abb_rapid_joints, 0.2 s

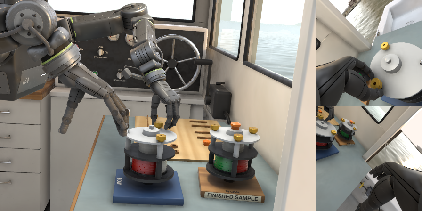R joints 136 100 -116 111 95 -73 -6, 421 -442 269, 0 1 -100, 94 34 0, 81, tips 13 -10 103, 18 89 104, 3 90 105, -11 90 102, -24 88 86. L joints 107 22 -113 106 67 -47 63, 507 -35 176, 0 0 -100, -82 58 1, 31, tips 20 -14 106, 20 -57 106, 5 -58 106, -8 -34 55, -18 -33 50. Torso joints 773. Base. Camera 597 -1067 467, -10 97 -23, 99 12 7
T_ROB_R: MoveAbsJ [135.9,99.6,-116.4,111.1,94.6,-73.4,-6.4], vmax, fine, tool0;
T_ROB_R: g_MoveTo 80.6;
T_ROB_R: Set_thumb [12.5,-10.4,103.3];
T_ROB_R: Set_index [17.7,89.0,104.3];
T_ROB_R: Set_middle [3.3,89.6,105.3];
T_ROB_R: Set_ring [-10.5,89.9,102.2];
T_ROB_R: Set_little [-23.7,87.8,85.8];
T_ROB_L: MoveAbsJ [106.9,21.7,-113.4,106.0,66.7,-47.0,62.8], vmax, fine, tool0;
T_ROB_L: g_MoveTo 30.6;
T_ROB_L: Set_thumb [19.9,-14.3,105.6];
T_ROB_L: Set_index [20.2,-57.0,105.5];
T_ROB_L: Set_middle [5.1,-57.9,105.6];
T_ROB_L: Set_ring [-8.4,-34.0,55.4];
T_ROB_L: Set_little [-18.0,-32.8,50.1];
Set_torso [773.2];
Set_base [0.0,0.0,0.0];

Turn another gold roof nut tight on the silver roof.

T_ROB_R: MoveAbsJ [135.9,99.8,-116.5,110.8,94.7,-73.3,-6.9], vmax, fine, tool0;
T_ROB_L: MoveAbsJ [107.3,22.9,-113.1,112.7,62.3,-49.9,69.2], vmax, fine, tool0;
T_ROB_L: g_MoveTo 24.3;
T_ROB_L: Set_thumb [13.4,-20.9,104.6];
T_ROB_L: Set_index [20.2,-57.6,105.3];
T_ROB_L: Set_middle [5.4,-57.8,104.8];
T_ROB_L: Set_ring [-8.4,-34.0,55.6];
T_ROB_L: Set_little [-17.8,-32.8,50.2];
Set_base [0.2,0.2,0.0];
